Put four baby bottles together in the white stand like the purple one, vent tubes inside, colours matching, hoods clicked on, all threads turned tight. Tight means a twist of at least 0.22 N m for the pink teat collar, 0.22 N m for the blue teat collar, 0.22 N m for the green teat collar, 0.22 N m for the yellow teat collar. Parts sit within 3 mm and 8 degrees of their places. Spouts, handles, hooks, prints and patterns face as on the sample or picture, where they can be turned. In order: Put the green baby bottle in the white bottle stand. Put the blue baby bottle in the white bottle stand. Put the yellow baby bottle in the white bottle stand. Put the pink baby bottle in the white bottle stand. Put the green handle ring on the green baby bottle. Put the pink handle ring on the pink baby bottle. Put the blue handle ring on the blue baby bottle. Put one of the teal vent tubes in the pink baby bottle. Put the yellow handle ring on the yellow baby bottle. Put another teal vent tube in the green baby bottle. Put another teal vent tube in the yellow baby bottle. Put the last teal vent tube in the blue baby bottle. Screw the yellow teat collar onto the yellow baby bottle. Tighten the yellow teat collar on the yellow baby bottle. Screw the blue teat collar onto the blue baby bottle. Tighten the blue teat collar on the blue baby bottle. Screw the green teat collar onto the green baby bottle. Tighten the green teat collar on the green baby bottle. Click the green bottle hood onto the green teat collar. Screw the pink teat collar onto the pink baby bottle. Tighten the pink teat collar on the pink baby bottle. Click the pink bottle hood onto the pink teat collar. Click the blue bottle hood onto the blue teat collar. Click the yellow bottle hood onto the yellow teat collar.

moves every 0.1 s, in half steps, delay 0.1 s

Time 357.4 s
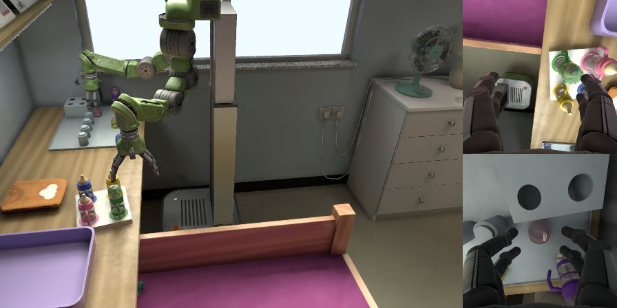C532 R319720721500600500497500600069t518457646i518542647m482543647r482458647e396665719 L421690522500600500404500474126t518574647i518426647m482426647r482574647e442654591

R500540502t500509500i500492500m500492500r500508500
R502548502t500512500i500488500m500488500r500512500
R502542500t500512500i500488500m500488500r500512500
R502528500t500512500i500488500m500488500r500512500
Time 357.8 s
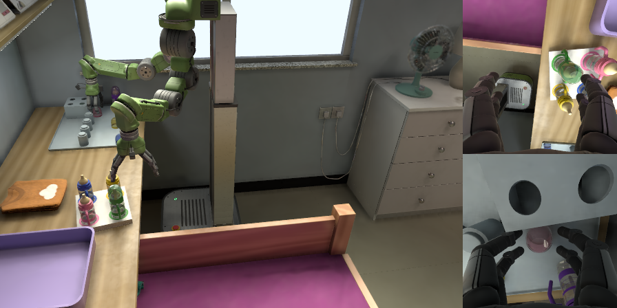C532 R319728722500600500497500600052t518467647i518534647m482534647r482466647e396667719 L420690522500600500404500474126t518574647i518426647m482426647r482574647e442654591

R502512502t500512500i500488500m500488500r500512500
R502502502t500511500i500488500m500488500r500512500
Rt500503499i500495499m500495499r500505499
Rt500508496i500486495m500485495r500514495
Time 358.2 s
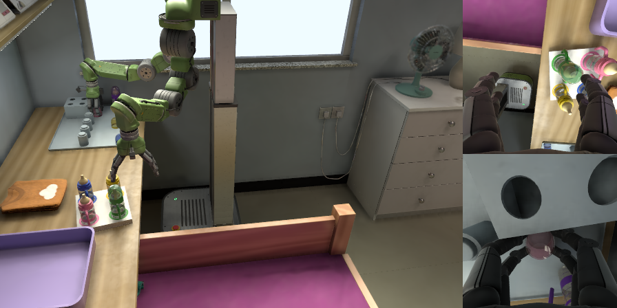C532 R319730722500600500497500600032t519477647i518525647m482526647r482475647e396668719 L421690522500600500404500474126t518574647i518426647m482426647r482574647e442654591

Rt500514493i500477490m500477490r500522490
Rt500516493i500477490m500476490r500524490
Rt500515495i500479492
R502494502
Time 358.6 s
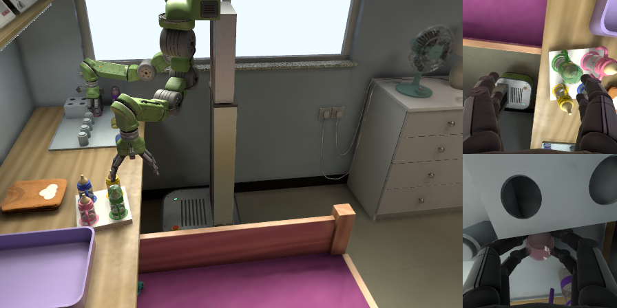C532 R319731722500600500497500600027t519479645i518522646m482523646r482477646e396668719 L421690522500600500404500474126t518574647i518426647m482426647r482574647e442654591

R502486500
R502476500
R502470500
R502470502
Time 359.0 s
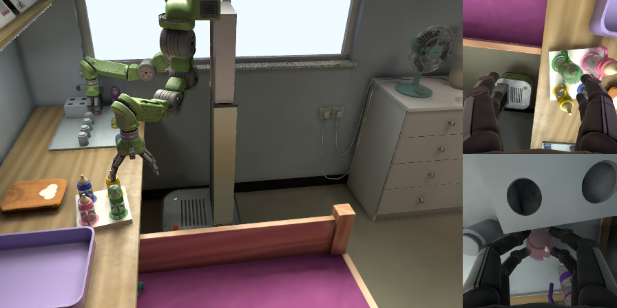C532 R319727721499600500497500600027t519479646i518522645m482522646r482477646e397668719 L421690522500600500404500474126t518574647i518426647m482426647r482574647e442654591

R502476502
R502486500
hold
hold
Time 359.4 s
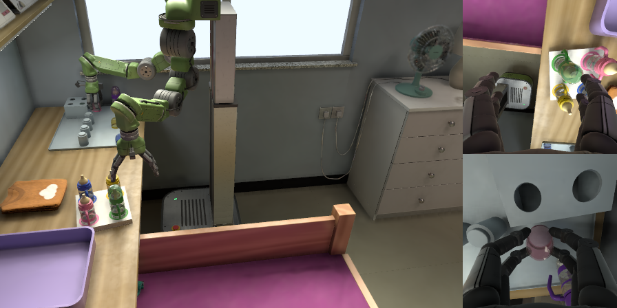C532 R319723721499600500497500600027t519479646i518522645m482522646r482477646e396666719 L421690522500600500404500474126t518574647i518426647m482426647r482574647e442654591

hold
R502490502
R502476502
R500456502
R498438502
